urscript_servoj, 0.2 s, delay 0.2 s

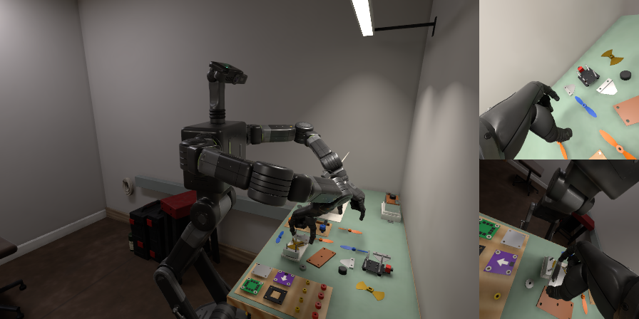R joints 90 31 -107 91 127 -78 -104, 362 -101 965, 0 0 -100, -91 43 0, 38, tips 15 10 125, 15 81 126, 6 44 67, -10 41 59, -22 41 54. L joints 91 37 -106 100 56 -51 59, 530 103 984, 0 0 -100, -94 34 0, 44, tips 15 -6 124, 15 -87 126, 6 -44 74, -10 -40 66, -21 -39 59. Torso joints 380. Base. Camera 437 -945 1463, -34 91 -25, 94 35 0
servoj([1.5641, 0.5369, -1.8729, 1.5939, 2.2137, -1.3681, -1.8142]) # right
rq_move(155) # right
set_thumb([0.015, 0.010, 0.125]) # right
set_index([0.015, 0.081, 0.126]) # right
set_middle([0.006, 0.044, 0.067]) # right
set_ring([-0.010, 0.041, 0.059]) # right
set_little([-0.022, 0.041, 0.054]) # right
servoj([1.5904, 0.6382, -1.8512, 1.7377, 0.9754, -0.8860, 1.0249]) # left
rq_move(138) # left
set_thumb([0.015, -0.006, 0.124]) # left
set_index([0.015, -0.087, 0.126]) # left
set_middle([0.006, -0.044, 0.074]) # left
set_ring([-0.010, -0.040, 0.066]) # left
set_little([-0.021, -0.039, 0.059]) # left
set_torso([0.380])
set_base([0.000, 0.000, 0.0000])

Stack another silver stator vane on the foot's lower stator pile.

servoj([1.5148, 0.4374, -1.9012, 1.6389, 2.1399, -1.3879, -1.9163]) # right
rq_move(194) # right
set_thumb([0.016, 0.015, 0.125]) # right
set_index([0.016, 0.076, 0.125]) # right
set_ring([-0.011, 0.042, 0.059]) # right
set_little([-0.021, 0.041, 0.054]) # right
servoj([1.5882, 0.6375, -1.8519, 1.7361, 0.9735, -0.8841, 1.0257]) # left
rq_move(140) # left
set_ring([-0.010, -0.040, 0.065]) # left
set_base([0.000, 0.000, 0.0002])
